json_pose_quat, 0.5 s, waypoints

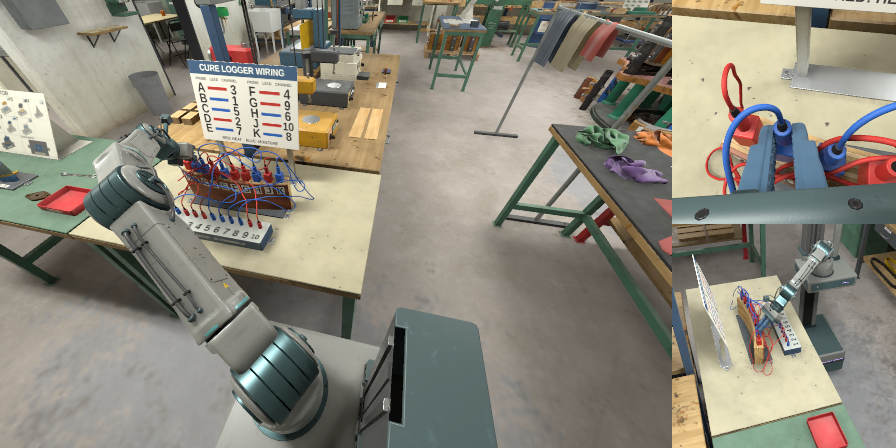R 633 -574 193, 20 -70 -69, -96 -26 -1, 12. Base. Head -77 47. Camera -61 74 680, 15 -67 -73, -97 -22 0
{"arm": {"position": [0.633, -0.574, 0.193], "rotation": [0.233, 0.729, -0.560, 0.317], "gripper": 0.012}, "base": [0.000, 0.000, 0.000], "head": [-1.344, 0.821]}

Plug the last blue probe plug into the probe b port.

{"arm": {"position": [0.633, -0.574, 0.181], "rotation": [0.229, 0.732, -0.564, 0.307], "gripper": 0.000}}
